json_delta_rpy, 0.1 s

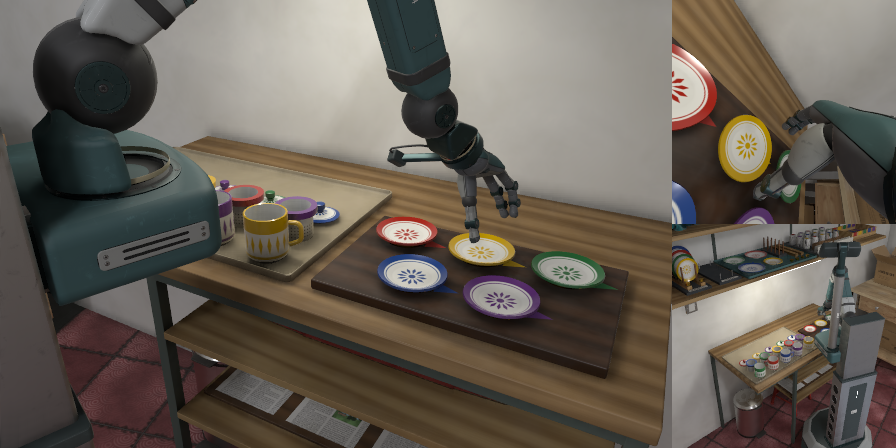R 591 -111 89, 10 -31 -95, 98 18 5, 91, tips 15 -9 124, 21 97 126, 4 98 125. Base. Camera -105 -607 484, 55 71 -44, 79 -61 0

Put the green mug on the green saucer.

{"arm": {"position": {"x": -10.5, "y": 21.7, "z": 4.2}, "rotation": {"roll": 0.7, "pitch": 0.1, "yaw": 1.5}, "grip": 0.91, "index": {"index_x": -0.1, "index_y": 0.9, "index_z": 0.1}}}
